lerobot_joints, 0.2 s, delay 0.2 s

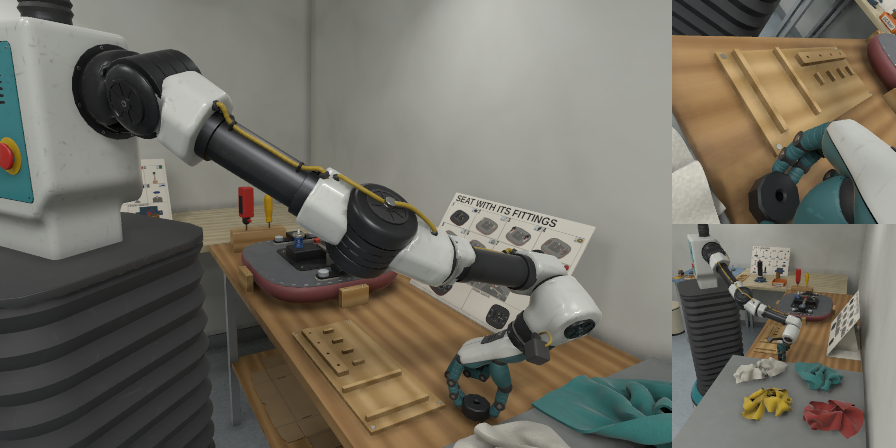R joints 15 57 39 87 -97 -126, 243 -606 6, 0 0 -100, 13 99 0, 39, tips 15 19 124, 24 74 125, 6 73 125, -10 40 66, -21 39 59. Torso joints 399. Base. Camera -411 -654 473, 87 42 -26, 44 -90 2
{"j1.pos": 15.3, "j2.pos": 57.1, "j3.pos": 39.3, "j4.pos": 86.8, "j5.pos": -97.5, "j6.pos": -126.4, "grip.pos": 41, "thumb_x.pos": 14.9, "thumb_y.pos": 18.6, "thumb_z.pos": 124.3, "index_x.pos": 23.9, "index_y.pos": 73.6, "index_z.pos": 125.1, "middle_x.pos": 5.8, "middle_y.pos": 72.7, "middle_z.pos": 125.1, "ring_x.pos": -9.7, "ring_y.pos": 40.2, "ring_z.pos": 65.6, "little_x.pos": -21.4, "little_y.pos": 39.2, "little_z.pos": 59.1, "t1.pos": 398.7, "forward.pos": 0.0, "left.pos": 0.0, "turn_left.pos": 0.0}

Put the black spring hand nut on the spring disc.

{"j1.pos": 12.5, "j2.pos": 58.6, "j3.pos": 42.7, "j4.pos": 89.7, "j5.pos": -97.1, "j6.pos": -124.5, "grip.pos": 24, "thumb_x.pos": 18.1, "thumb_y.pos": 47.8, "thumb_z.pos": 117.0, "index_x.pos": 22.0, "index_y.pos": 58.6, "index_z.pos": 122.1, "middle_x.pos": 5.8, "middle_y.pos": 58.7, "middle_z.pos": 120.9, "ring_x.pos": -9.7, "ring_y.pos": 40.2, "ring_z.pos": 60.4, "little_x.pos": -20.3, "little_y.pos": 39.4, "little_z.pos": 54.8, "t1.pos": 398.7, "forward.pos": 0.1, "left.pos": 0.0, "turn_left.pos": 0.0}
